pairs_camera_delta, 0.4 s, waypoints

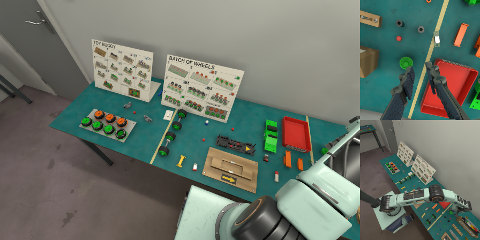R 713 116 716, 0 56 83, -98 15 -10, 27. Base. Camera 767, 0 -57 -82

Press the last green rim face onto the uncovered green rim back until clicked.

position x=+37 y=+9 z=+24 | base forward=+0 left=+0 turn_left=+0.0
